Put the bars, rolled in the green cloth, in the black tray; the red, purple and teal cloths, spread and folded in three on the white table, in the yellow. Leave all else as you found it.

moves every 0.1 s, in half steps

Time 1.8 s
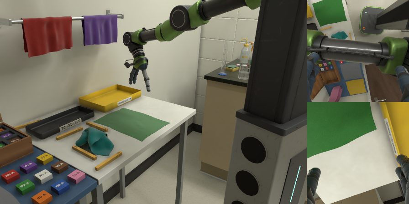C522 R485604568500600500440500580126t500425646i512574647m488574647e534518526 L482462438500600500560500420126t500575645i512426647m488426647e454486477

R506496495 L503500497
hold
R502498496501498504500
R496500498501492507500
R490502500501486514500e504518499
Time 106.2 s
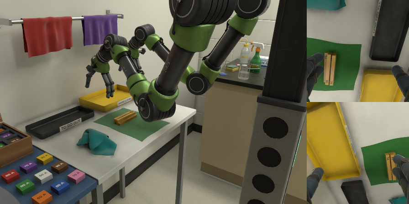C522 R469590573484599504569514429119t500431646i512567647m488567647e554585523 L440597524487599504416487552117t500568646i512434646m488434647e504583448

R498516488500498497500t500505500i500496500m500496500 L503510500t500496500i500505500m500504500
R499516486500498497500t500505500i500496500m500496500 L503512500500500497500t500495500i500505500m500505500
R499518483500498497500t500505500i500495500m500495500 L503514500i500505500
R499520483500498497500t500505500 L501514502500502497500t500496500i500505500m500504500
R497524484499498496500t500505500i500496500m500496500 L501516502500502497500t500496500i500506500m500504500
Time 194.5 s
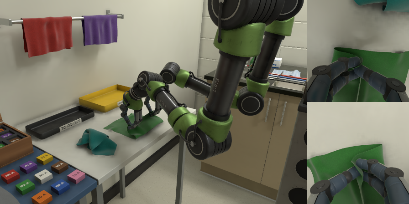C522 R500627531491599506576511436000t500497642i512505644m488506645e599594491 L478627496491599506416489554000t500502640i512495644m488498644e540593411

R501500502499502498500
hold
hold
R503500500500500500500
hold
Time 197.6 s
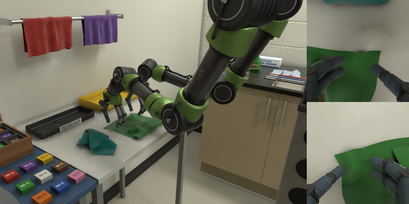C522 R481629543500600500579500439045t500468645i512531647m488531647e575586501 L458629509500600500417500555045t500532645i512469647m488469647e524585431

hold
R502504499 L502504499
R503510500 L503510500
R504520502 L504518502
R505524503 L503522503
R506524501 L503524503
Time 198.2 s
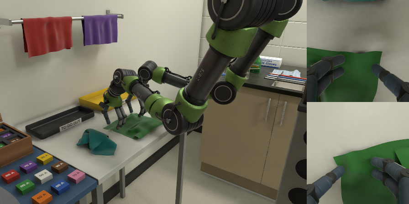C522 R481632543500600500579500439045t500468645i512531647m488531647e575587501 L458632509500600500417500556045t500532645i512469647m488469647e524585431

R504518502 L503520503
R503510500
hold
hold
hold
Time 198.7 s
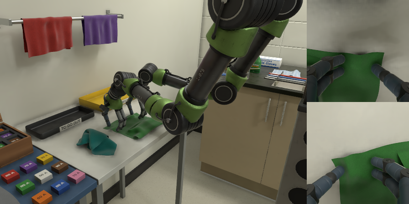C522 R481634543500600500579500439045t500468645i512531647m488531647e576587501 L458634510500600500417500556045t500532645i512470647m488469647e524585431

Rt500501500m500499500 L502500499t500499500i500501500m500501500
R504502499t500505499i500496499m500496499 L503500497
Rt500511498i500492499m500492499 Lt500494499i500505499m500505499
R505502496t500517495i500487497m500487497 L505500496t500487497i500510498m500510498
Rt500519494i500484496m500484496 Lt500480494i500516496m500515496
R505500496t500512496i500488497m500488497 L505500496t500482494i500515496m500514496
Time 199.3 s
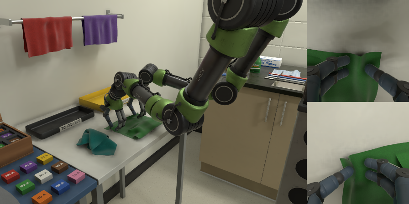C522 R482635543500600500579500439013t500487640i512517643m488517643e576587501 L458635510500600500417500556018t500517642i512481644m488481644e524585430

Rt500503500i500495500m500495500 Lt500507503i500496502m500496502
Rt500486506i500509504m500509504 Lt500512505i500492503m500493503
R503498497 L503498497
R503498497t500490504i500507503m500508503 L505498496t500503501i500497501m500498501
R505500496t500496501i500504501m500505501
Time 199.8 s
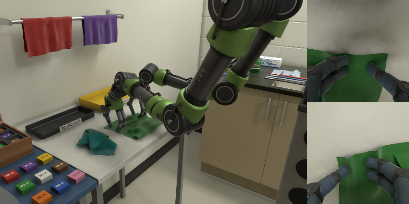C522 R482634543499600500579501439028t500477645i512522646m488522646e577587501 L459634509500600500417500556030t500524645i512477646m488476646e524585430

R505502496t500500501i500501500m500501500 L503500497
R505502496t500501500 L504500499t500495499i500504499m500504499
R505502496t500501500 Lt500488497i500509498m500509498
Rt500506498i500495499m500495499 L505500496t500481493i500514496m500515496
R505502496t500513495i500490497m500490497 Lt500480492i500516495m500516495
